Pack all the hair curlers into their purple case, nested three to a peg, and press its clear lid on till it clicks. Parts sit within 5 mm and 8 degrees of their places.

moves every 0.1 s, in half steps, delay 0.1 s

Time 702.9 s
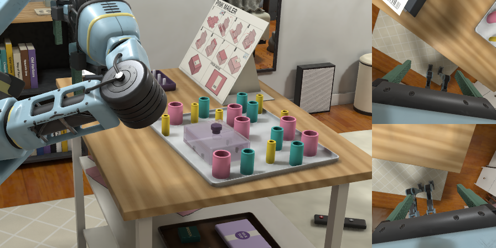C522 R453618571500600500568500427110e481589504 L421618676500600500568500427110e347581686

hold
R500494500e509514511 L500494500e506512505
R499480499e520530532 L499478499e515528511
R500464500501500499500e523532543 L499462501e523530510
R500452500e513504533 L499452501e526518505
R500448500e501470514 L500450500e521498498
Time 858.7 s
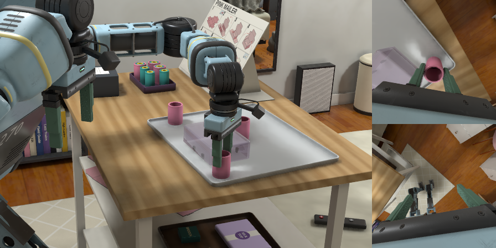C522 R456602491500600500472500404110e420584433 L527663586500600500450500413043e500602657

L499450501
L499424507
L495412517
L486426547
L480450577e466478569
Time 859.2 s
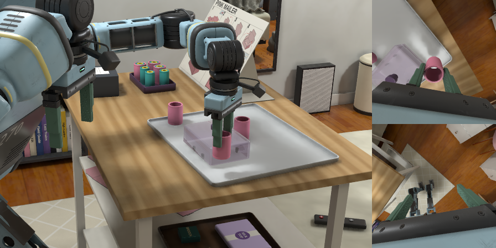C522 R456602490500600500472500404110e420584433 L527648587501600500450500413043e499596659

L478474594e457488582
L476492600e447500584
L473500600
L473500603
L474500602
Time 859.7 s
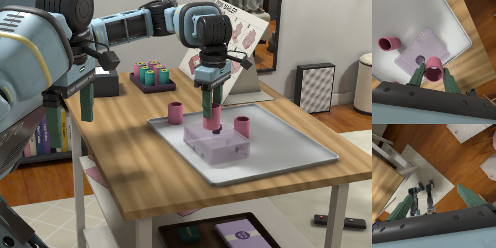C522 R456602491500600500472500404110e420584433 L520641612501600500450500413043e486594681

L474500602
L474502602
L474500602
L474500604
L474500602
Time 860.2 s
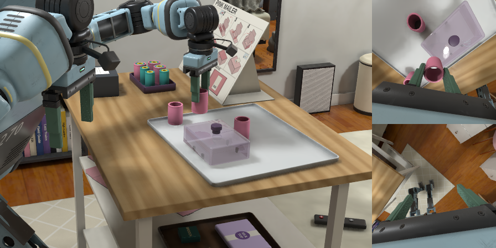C522 R456602491500600500472500404110e420584433 L514641638500600499450500413043e465598700

L473500600
L473502603
L473502603
L474500602e430516520
L474500602e435518514
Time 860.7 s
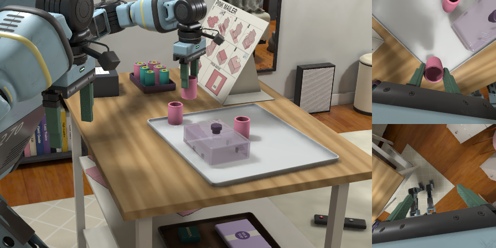C522 R456602491500600500472500404110e420584433 L507641669500600499450500413043e442601710

L473500600e441514511
L473500600e445510506
L474500602e452508505
L474500602e458502502
Re499500499 L473500600e460490502
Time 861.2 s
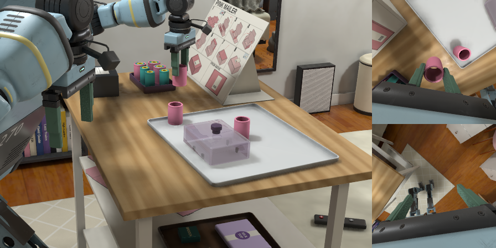C522 R456602491500600500472500404110e420584433 L500641697501600499450500413043e426605712

L473502600e467478500
L474500599
L476500600
L476500600
L474502599501500501500
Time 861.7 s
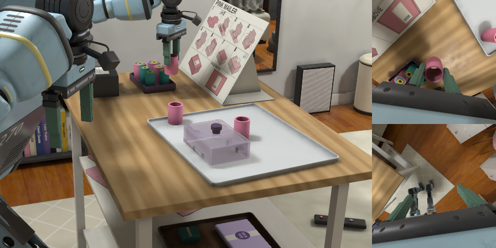C522 R456602490500600500472500404110e420584433 L493641725501600499450500413043e418602712

L475504594
L480504574
L488506549
L497504524
hold
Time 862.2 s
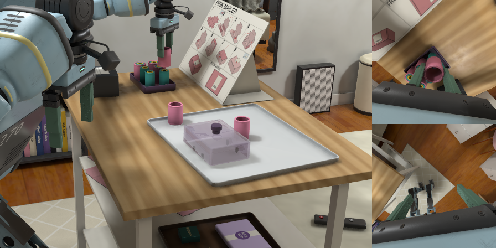C522 R456602491500600500472500404110e420584433 L487642748500600500450500413043e419600712

L500500500
hold
hold
hold
L500508497e501512501
